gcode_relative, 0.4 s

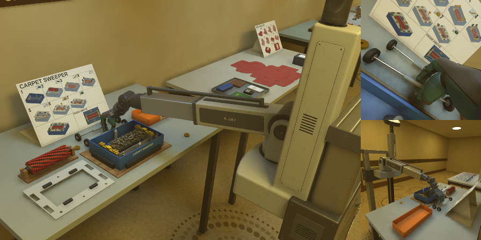R 867 114 21, 0 3 -100, 100 2 0, 21, tips 14 29 122, 23 66 123, 7 66 123, -9 31 77, -18 32 69. Base. Camera -285 1101 912, 52 -71 -48, -78 -62 8

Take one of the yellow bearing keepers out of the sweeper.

G91 G1 X-8.3 Y-4.6 Z69.0 A-0.1 B-0.1 C-1.0 S21.5
M100 (little) -0.1 0.7 -0.6
